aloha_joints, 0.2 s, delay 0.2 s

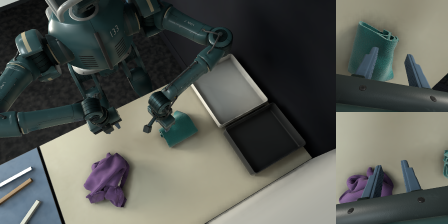R joints 114 37 -115 127 -80 65 -96, 341 -100 889, 0 10 -99, 1 99 10, 33. L joints 94 31 -102 109 90 -80 2, 407 86 849, 1 0 -100, -97 -24 0, 49. Torso joints 317. Base. Camera 747 -44 1807, -36 17 -92, 47 88 -2
[1.647, 0.540, -1.775, 1.911, 1.573, -1.389, 0.032, 0.45, 1.991, 0.654, -2.007, 2.211, -1.389, 1.138, -1.680, 0.30, 0.317, 0.000, 0.000, 0.000]

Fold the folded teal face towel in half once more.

[1.608, 0.548, -1.789, 1.881, 1.538, -1.367, -0.206, 0.45, 1.991, 0.654, -2.007, 2.211, -1.388, 1.138, -1.681, 0.30, 0.317, 0.000, 0.000, 0.000]
